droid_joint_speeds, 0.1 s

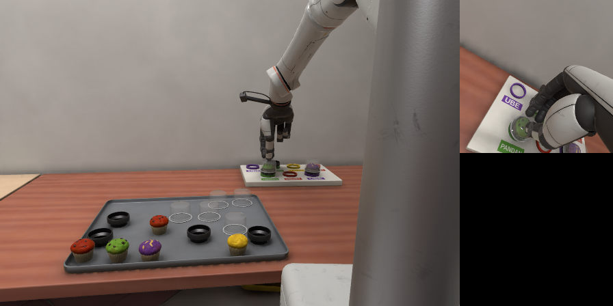R joints -11 43 75 -24 28 16, 843 142 899, 4 0 -100, 100 0 4, 7, tips 21 52 176, 34 81 178, 9 81 178, -14 57 93, -31 55 84. Torso joints 491. Base. Camera -215 249 1143, 97 2 -22, 3 -100 0

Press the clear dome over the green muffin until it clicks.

[0.00, 0.05, 0.01, -0.01, -0.05, 0.04, 0.95, 0.000, 0.000, 0.000, 0.000, 0.000, 0.000, 0.000, 0.000, 0.000, 0.000, 0.000, 0.000, 0.000, 0.000, 0.000, 0.000, 0.000, 0.000, 0.00]
